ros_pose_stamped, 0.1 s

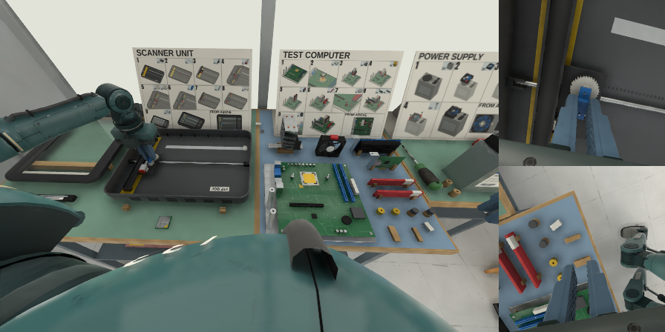R 358 -377 181, 0 -1 -100, -100 -6 0, 13. L 434 444 41, 0 0 -100, 20 -98 0, 11. Base. Head 14 50. Camera 104 19 494, 62 15 -77, 24 -97 0
right_pose: {position: {x: 0.3585, y: -0.3775, z: 0.1814}, orientation: {x: 0.729, y: -0.684, z: 0.001, w: 0.003}}
right_gripper: {position: 0.0130}
left_pose: {position: {x: 0.4342, y: 0.4444, z: 0.0414}, orientation: {x: -0.995, y: -0.102, z: 0.000, w: 0.000}}
left_gripper: {position: 0.0108}
base: {forward: 0.0000, left: 0.0000, turn_left: 0.000}
head: {pan: 0.243, tilt: 0.874}

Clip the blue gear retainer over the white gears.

right_pose: {position: {x: 0.3584, y: -0.3777, z: 0.1818}, orientation: {x: 0.730, y: -0.684, z: 0.001, w: 0.001}}
left_pose: {position: {x: 0.4348, y: 0.4444, z: 0.0442}, orientation: {x: -0.995, y: -0.102, z: -0.001, w: 0.000}}
left_gripper: {position: 0.0000}
base: {forward: 0.0000, left: -0.0001, turn_left: 0.000}
head: {pan: 0.242, tilt: 0.871}
